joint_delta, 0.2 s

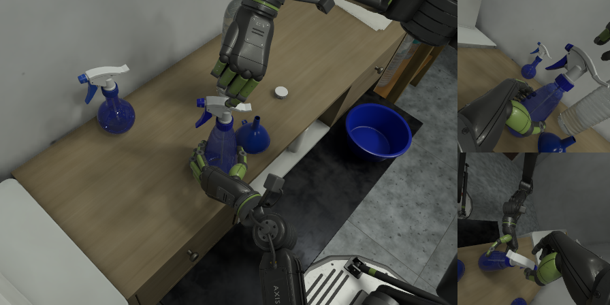R joints 93 -2 -71 44 114 -84 -89, 542 112 255, 26 22 -94, -65 76 0, 20, tips 15 22 124, 15 72 125, 6 44 74, -10 40 66, -21 39 60. L joints 13 36 -38 112 -21 -36 139, 538 120 80, 61 -75 -26, -78 -63 0, 60, tips 16 -11 124, 21 -85 126, 5 -88 125, -12 -88 122, -27 -85 109. Torso joints 340. Camera 270 489 762, 31 -46 -83, -74 -67 9

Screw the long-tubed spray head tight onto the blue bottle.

R501500499499499501502499t500500500i500499500m500500500r500500500l500500500 L501500499499501499499485t499480498i499508500m500506500r500504500l500500500
